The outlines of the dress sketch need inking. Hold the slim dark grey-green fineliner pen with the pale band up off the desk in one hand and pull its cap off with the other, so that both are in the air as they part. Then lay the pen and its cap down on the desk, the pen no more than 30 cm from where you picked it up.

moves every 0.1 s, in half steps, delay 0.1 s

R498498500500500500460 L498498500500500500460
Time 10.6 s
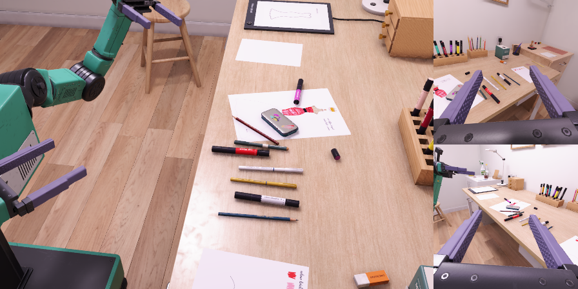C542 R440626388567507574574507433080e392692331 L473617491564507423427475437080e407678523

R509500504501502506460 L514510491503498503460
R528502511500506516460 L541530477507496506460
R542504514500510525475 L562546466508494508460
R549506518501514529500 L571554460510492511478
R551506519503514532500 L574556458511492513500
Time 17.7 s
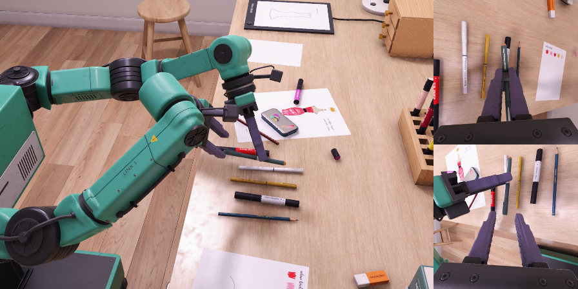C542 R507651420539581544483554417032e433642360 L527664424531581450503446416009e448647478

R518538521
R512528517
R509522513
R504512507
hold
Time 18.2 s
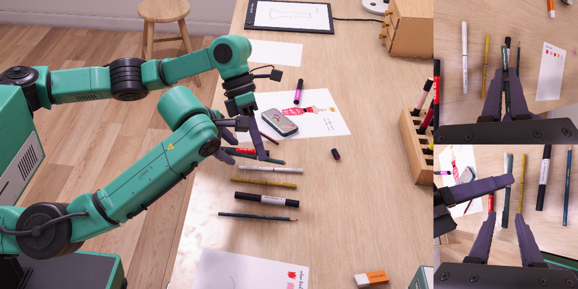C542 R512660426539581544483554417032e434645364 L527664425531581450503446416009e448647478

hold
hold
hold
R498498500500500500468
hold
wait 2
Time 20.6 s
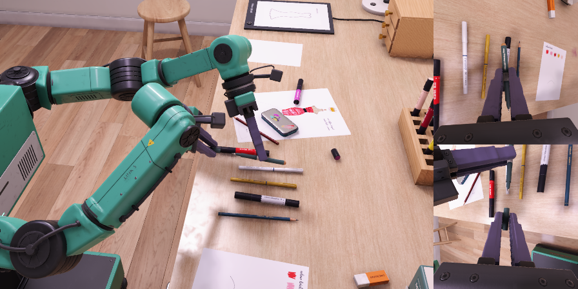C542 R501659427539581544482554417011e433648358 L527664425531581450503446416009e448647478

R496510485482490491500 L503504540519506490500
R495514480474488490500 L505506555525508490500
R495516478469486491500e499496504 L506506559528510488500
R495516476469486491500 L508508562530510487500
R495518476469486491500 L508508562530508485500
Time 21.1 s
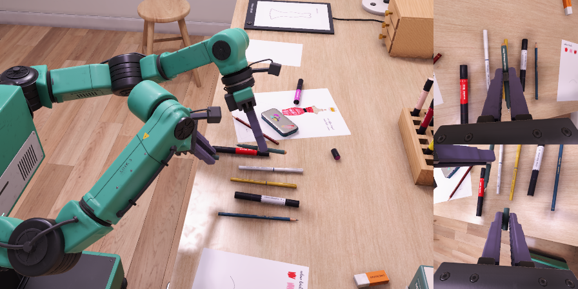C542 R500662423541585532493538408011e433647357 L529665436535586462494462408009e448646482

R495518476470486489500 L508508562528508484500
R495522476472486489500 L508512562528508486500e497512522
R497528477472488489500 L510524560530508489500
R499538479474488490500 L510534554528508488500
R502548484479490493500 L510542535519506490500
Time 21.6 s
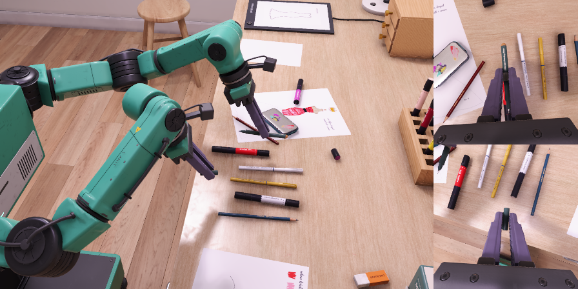C542 R499668417547587514508511401011e433646356 L532670453545588483483490402009e446648490

R502554490488494497500 L508548518510504494500
R503550495496498499500 L505546505
R503540497 L502536500
R502528499 L500526498
R500520498 L500518498
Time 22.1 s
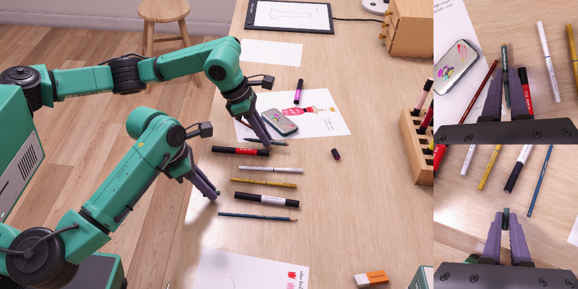C542 R501682415549587507513500401011e432651354 L535682458549587490480500402009e444655494

R498510500 L499510498
R498502500
hold
L498498500
R498500500500500500511 L498498500500500500510
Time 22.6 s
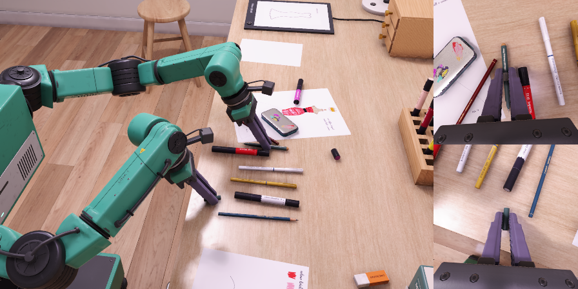C542 R501684415550586507513500401011e432652353 L535685458549587490480500402009e444656494

L498498500500500500507
hold
hold
R497496497 L496494499
R490472498 L490470500
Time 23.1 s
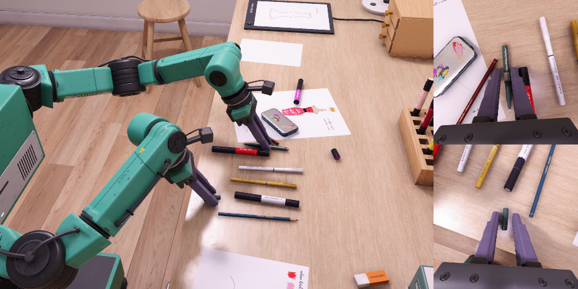C542 R501684415550586507513500401022e432652353 L535685458549587490480500402016e444656494

R483440496 L483440502
R470414495 L470414505
R464404495 L464402506
R464410495 L464410506
R470428495 L470428505
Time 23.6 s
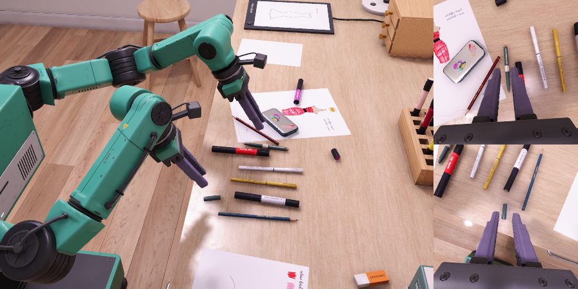C542 R494666414550586507513500401022e432645353 L529665459549587490480500402016e444649496

R482460498 L483458502
R494486499
hold
hold
hold
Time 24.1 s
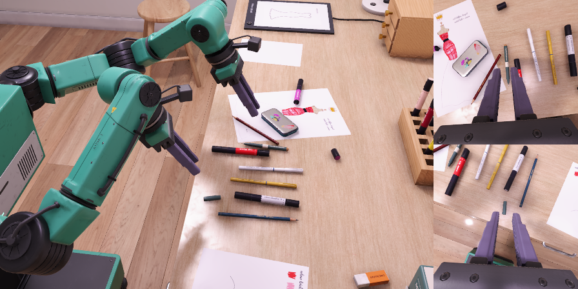C542 R492658414550587507513500401022e431640353 L526658460549587490480500402016e444645496

hold
L496498499
hold
hold
hold
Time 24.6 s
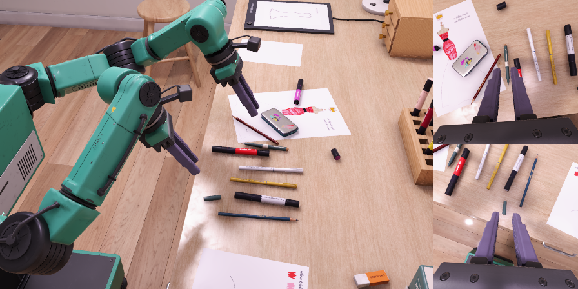C542 R492658414550587507513500401022e431640353 L526658460549587490480500402016e444645496

hold
hold
hold
hold
hold
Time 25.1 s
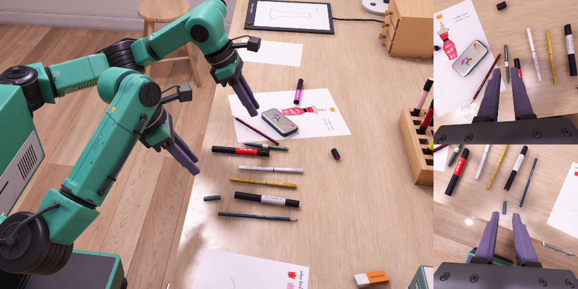C542 R492658414550587507513500401022e431640353 L526658460549587490480500402016e444645496

done
